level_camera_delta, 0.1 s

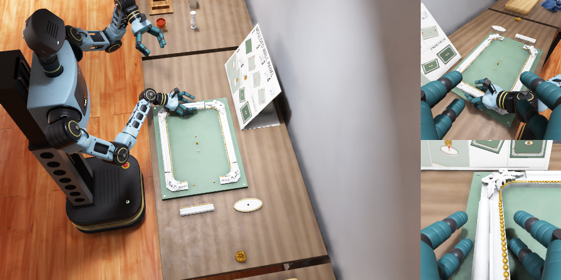R -81 1439 1084, 86 48 15, 18 -1 -98, 50, tips 19 -33 131, 19 33 131, -19 30 132, -19 -31 132. L -225 1137 1156, 54 53 -65, -77 0 -64, 63, tips 19 40 131, 19 -39 131, -19 -39 131, -19 39 131. Base. Camera 1486, 1 85 53, 100 -1 0

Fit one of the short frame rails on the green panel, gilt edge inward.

R500497500500500500499t500500500i500500500m500503499r500498499 L500500500500500500499t500500500i500500500m500500500r500501500 B500500500
